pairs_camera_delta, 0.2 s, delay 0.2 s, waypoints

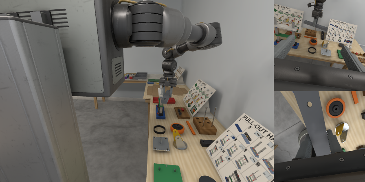R 213 30 856, 2 95 32, 92 11 -38, 36. L -249 -106 846, 98 17 -7, -13 33 -94, 110. Base. Camera 1353, -2 -94 -33

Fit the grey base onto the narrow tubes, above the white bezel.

R: position x=-16 y=-60 z=+52 rotation rx=+0.1 ry=-14.9 rz=-5.5 grip=-36 | L: position x=+0 y=+0 z=+0 rotation rx=-0.4 ry=+0.0 rz=+0.0 | base forward=-1 left=+0 turn_left=-0.1
